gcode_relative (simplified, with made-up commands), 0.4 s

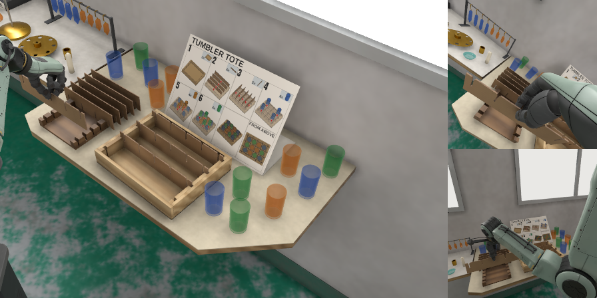R 575 -92 179, 1 0 -100, 72 -70 1, 0, tips 19 48 148, 31 65 150, 8 65 149, -13 50 68. Base. Camera -646 -470 1160, 69 -9 -72, -10 -99 3

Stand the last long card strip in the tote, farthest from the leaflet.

G91 G1 X-10.1 Y-11.1 Z1.1
M100 (ring) 0.0 1.9 -0.6
